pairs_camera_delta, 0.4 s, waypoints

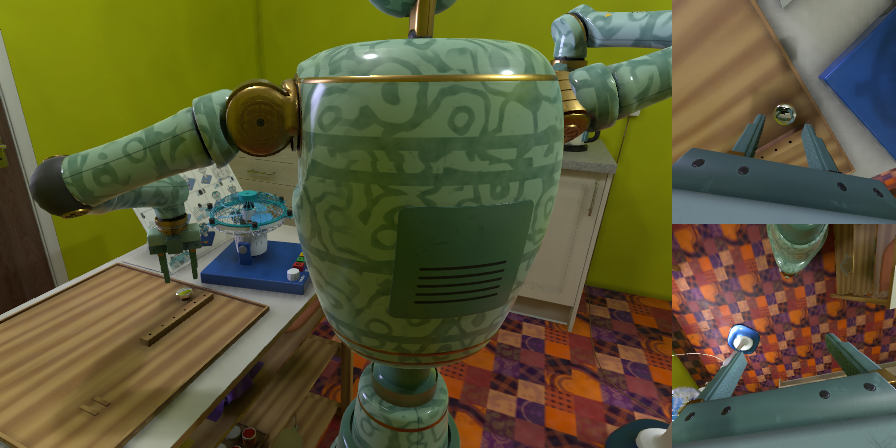R 483 -201 937, -1 92 39, -91 -17 37, 110. L -370 122 1010, 1 92 38, 95 -12 28, 52. Base. Camera 573, 0 -92 -38

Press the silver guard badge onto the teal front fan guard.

R: position x=+0 y=+0 z=+0 | L: position x=+1 y=+37 z=+17 rotation rx=+0.0 ry=+0.1 rz=+0.1 | base forward=+0 left=+0 turn_left=+0.0
